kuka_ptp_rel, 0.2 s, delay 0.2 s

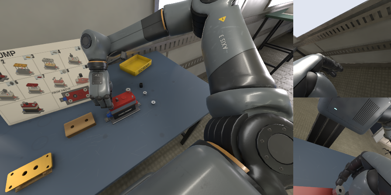R joints 112 57 -115 95 -26 80 63, 429 -60 939, 0 0 -100, -88 47 -1, 5, tips 15 30 123, 25 60 124, 6 44 70, -13 41 62. L joints -35 59 64 135 60 -101 45, 312 566 1012, 0 1 -100, -70 -71 -1, 96, tips 17 13 122, 29 -106 123, 6 -107 125, -18 -107 121. Torso joints 533. Base. Camera 117 -42 1286, 57 -35 -74, -52 -85 0

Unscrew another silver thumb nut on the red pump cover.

R: PTP_REL {A1 0.93, A2 -4.49, A3 2.90, A4 -0.74, A5 -9.70, A6 7.54, A7 -17.51}
R: GRIP(0.0)
R: SET_middle({middle_x 0.0, middle_y 0.0, middle_z -1.7})
R: SET_ring({ring_x 0.0, ring_y 1.0, ring_z -1.7})
L: PTP_REL {A1 -0.01, A2 -0.06, A3 0.06, A4 0.11, A5 0.00, A6 -0.05, A7 0.02}
